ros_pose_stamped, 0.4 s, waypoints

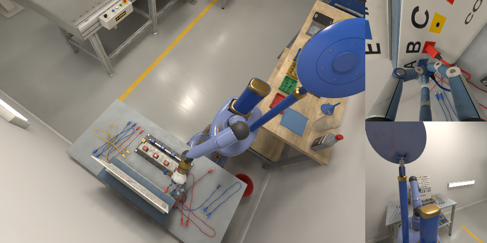R 653 -106 199, 80 16 -58, -60 20 -78, 4, tips 0 -5 143, 12 4 145, -12 4 145. Base. Camera 660 -134 1315, -35 -15 -92, -54 84 7
pose: {position: {x: 0.6533, y: -0.1064, z: 0.1988}, orientation: {x: -0.590, y: 0.664, z: -0.231, w: 0.397}}
gripper: {position: 0.0038}
thumb: {thumb_x: 0.0000, thumb_y: -0.0051, thumb_z: 0.1427}
index: {index_x: 0.0118, index_y: 0.0039, index_z: 0.1452}
middle: {middle_x: -0.0117, middle_y: 0.0036, middle_z: 0.1452}
base: {forward: 0.0000, left: 0.0000, turn_left: 0.000}

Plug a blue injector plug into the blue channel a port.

pose: {position: {x: 0.6689, y: -0.1070, z: 0.1994}, orientation: {x: -0.593, y: 0.661, z: -0.229, w: 0.398}}
gripper: {position: 0.0198}
thumb: {thumb_x: 0.0000, thumb_y: 0.0112, thumb_z: 0.1311}
index: {index_x: -0.0185, index_y: -0.0107, index_z: 0.1221}
middle: {middle_x: 0.0184, middle_y: -0.0111, middle_z: 0.1221}
base: {forward: -0.0001, left: -0.0005, turn_left: 0.000}
